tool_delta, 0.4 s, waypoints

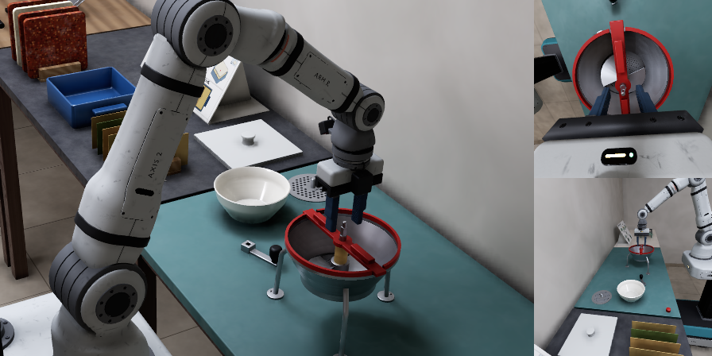R 182 845 1326, 0 100 0, 85 0 52, 46. Camera 1880, 3 50 87, 100 -5 0

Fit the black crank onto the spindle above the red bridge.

R565491462500500492500
